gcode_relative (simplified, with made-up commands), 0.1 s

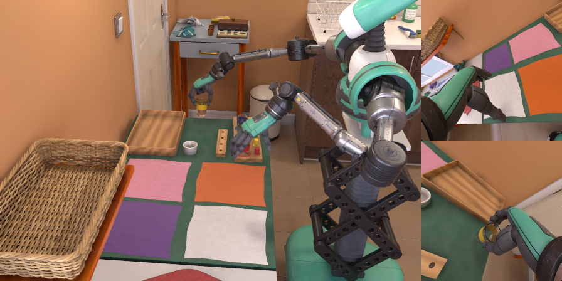R 654 -271 900, 1 1 -100, 100 1 1, 41, tips 14 17 124, 24 73 125, 6 74 125, -10 42 56, -22 42 51. L 426 305 1034, 0 0 -100, -95 -30 0, 96, tips 15 12 123, 21 -106 124, 4 -106 125, -13 -107 122, -28 -104 102. Base. Camera 437 1499 1782, 8 -85 -52, -99 -10 1

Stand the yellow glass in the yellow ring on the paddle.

T1 G91 G1 X-7.4 Y11.4 Z0.2 A0.0 B0.0 C0.0 S26.1
